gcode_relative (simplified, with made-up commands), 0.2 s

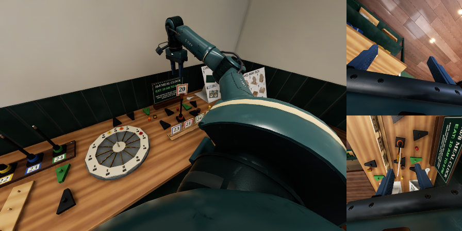R 443 -586 334, -2 -12 -99, 98 -22 1, 45. L 291 438 285, 0 0 -100, -12 99 0, 110. Base. Head -53 40. Camera 81 -69 571, 46 -61 -64, -80 -60 0

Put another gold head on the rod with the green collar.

M100 (base) -7.3 -18.4 -0.5
